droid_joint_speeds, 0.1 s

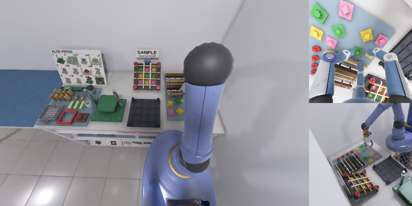R joints -28 21 -41 118 18 47 -113, 442 -51 142, 0 0 -100, 2 100 0, 37, tips 0 -26 147, 23 13 147, -23 13 146. Torso joints 523. Base. Head 1 57. Camera 10 153 734, 54 1 -84, 2 -100 0

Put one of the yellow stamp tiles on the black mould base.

[0.16, 0.23, 0.28, 0.47, 0.37, -0.65, -0.11, 0.74, 0.000, 0.000, 0.000, 0.000, 0.000, 0.000, 0.000, 0.000, 0.000, 0.000, 0.000, 0.000, 0.00, 0.00, 0.00]
